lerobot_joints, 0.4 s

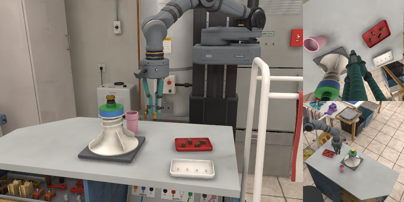R joints -62 106 64 63 -16 61 100, 479 -199 123, 1 0 -100, -32 95 0, 19. Torso joints 882. Camera 1385 13 436, -93 -23 -28, -24 97 -2
{"j1.pos": -61.9, "j2.pos": 106.4, "j3.pos": 64.4, "j4.pos": 63.1, "j5.pos": -16.1, "j6.pos": 61.0, "j7.pos": 99.9, "grip.pos": 15, "t1.pos": 881.6}

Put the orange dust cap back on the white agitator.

{"j1.pos": -51.6, "j2.pos": 97.7, "j3.pos": 55.2, "j4.pos": 60.8, "j5.pos": -21.0, "j6.pos": 75.7, "j7.pos": 93.6, "grip.pos": 9, "t1.pos": 883.2}
